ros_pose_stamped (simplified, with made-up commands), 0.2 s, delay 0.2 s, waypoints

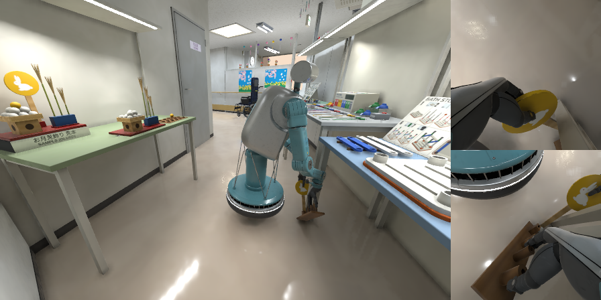R 401 -163 253, 4 -71 -71, -10 70 -71, 78, tips 15 4 125, 21 97 127, 4 96 126. L 417 165 204, 4 -68 -73, 15 -72 68, 3, tips 16 -38 124, 22 -56 125, 4 -57 125. Base. Camera -20 -1166 1036, -18 91 -37, 98 18 -1
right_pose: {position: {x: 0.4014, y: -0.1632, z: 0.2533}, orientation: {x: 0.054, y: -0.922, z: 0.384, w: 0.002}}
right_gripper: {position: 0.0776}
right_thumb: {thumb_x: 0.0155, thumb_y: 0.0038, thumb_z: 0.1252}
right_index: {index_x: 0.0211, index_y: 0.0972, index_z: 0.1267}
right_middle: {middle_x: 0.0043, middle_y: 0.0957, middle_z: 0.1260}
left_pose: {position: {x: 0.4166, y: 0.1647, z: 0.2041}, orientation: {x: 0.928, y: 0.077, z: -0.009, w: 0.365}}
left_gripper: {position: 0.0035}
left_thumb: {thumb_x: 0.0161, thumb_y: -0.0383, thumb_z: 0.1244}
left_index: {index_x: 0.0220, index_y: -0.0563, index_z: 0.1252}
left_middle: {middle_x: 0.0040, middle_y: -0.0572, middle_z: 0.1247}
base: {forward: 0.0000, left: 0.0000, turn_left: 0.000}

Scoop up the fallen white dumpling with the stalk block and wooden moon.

right_pose: {position: {x: 0.4008, y: -0.1632, z: 0.2537}, orientation: {x: 0.050, y: -0.923, z: 0.383, w: 0.002}}
right_gripper: {position: 0.0631}
right_thumb: {thumb_x: 0.0145, thumb_y: 0.0188, thumb_z: 0.1252}
right_index: {index_x: 0.0196, index_y: 0.0912, index_z: 0.1277}
right_middle: {middle_x: 0.0050, middle_y: 0.0871, middle_z: 0.1255}
left_pose: {position: {x: 0.4161, y: 0.1646, z: 0.2042}, orientation: {x: 0.928, y: 0.080, z: -0.003, w: 0.364}}
left_gripper: {position: 0.0000}
left_thumb: {thumb_x: 0.0187, thumb_y: -0.0584, thumb_z: 0.1163}
left_index: {index_x: 0.0201, index_y: -0.0433, index_z: 0.1203}
left_middle: {middle_x: 0.0048, middle_y: -0.0514, middle_z: 0.1222}
base: {forward: -0.0005, left: 0.0003, turn_left: 0.000}
